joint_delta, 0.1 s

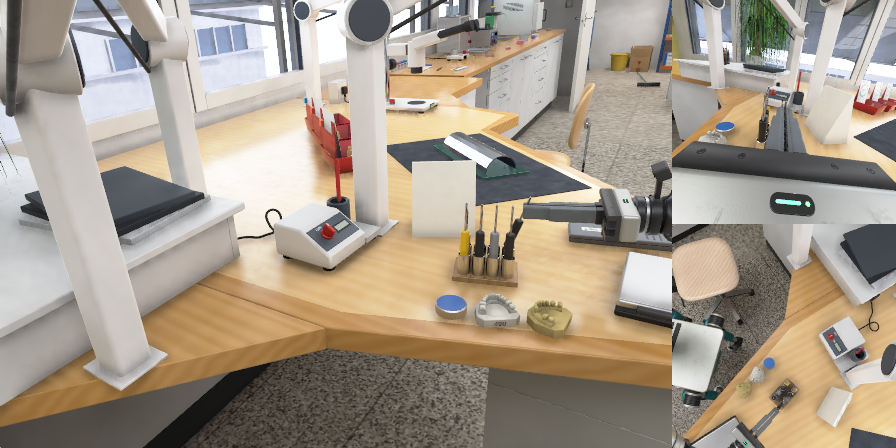R joints 45 74 13 63 73 86 -135, 656 -157 132, 54 84 -4, 84 -54 0, 3. Torso joints 260. Camera -86 342 510, 89 -16 -42, -21 -98 -7

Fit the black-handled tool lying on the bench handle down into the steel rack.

R499495493503496497499501
